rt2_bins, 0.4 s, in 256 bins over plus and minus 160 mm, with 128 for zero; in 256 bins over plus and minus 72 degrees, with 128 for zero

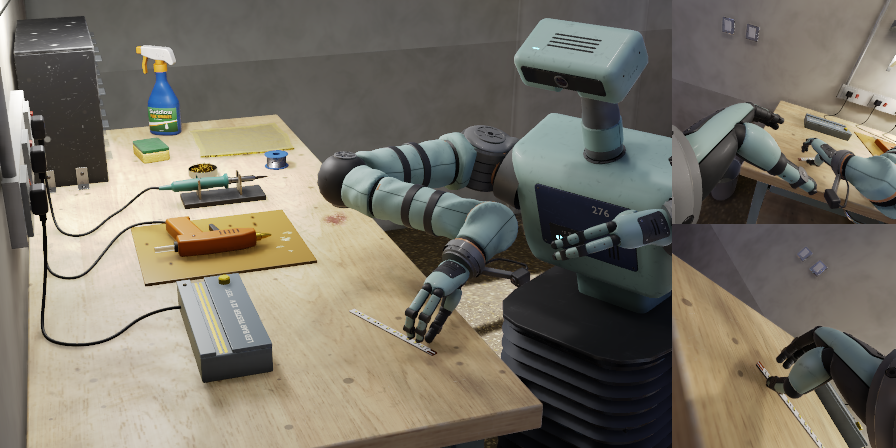R 572 4 905, 47 -4 -88, 88 13 46, 23, tips 12 21 104, 16 56 105, 2 57 105. L 455 166 1064, 10 -88 -46, -99 -7 -9, 81, tips 13 10 103, 18 -89 104, 3 -89 105. Camera 1464 753 1551, -64 -67 -38, -72 70 -1

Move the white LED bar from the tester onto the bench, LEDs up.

0 119 128 131 128 135 128 172 128 128 129 128 128 128 128 128 128 128 128 128 128 128 128 0 128 128 128 128 128 128 128 128 128
